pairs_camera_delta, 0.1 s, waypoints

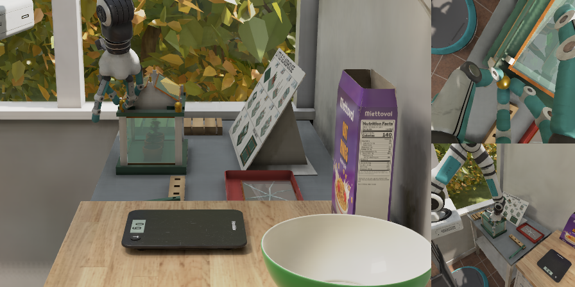R -233 -104 1799, -1 80 59, 95 20 -25, 13, tips 0 -13 145, 90 -29 145, 9 12 146, -8 12 146, -89 -29 145. Base. Camera 594, 1 -96 -28

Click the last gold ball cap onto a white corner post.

position x=+0 y=+8 z=+2 rotation rx=-0.2 ry=-0.1 rz=-0.1 grip=-3 thumb thumb_x=+0 thumb_y=+27 thumb_z=-20 index index_x=+0 index_y=-1 index_z=+0 middle middle_x=-16 middle_y=-24 middle_z=-21 ring ring_x=+15 ring_y=-22 ring_z=-18 little little_x=-1 little_y=+0 little_z=+0 | base forward=+0 left=+0 turn_left=+0.0
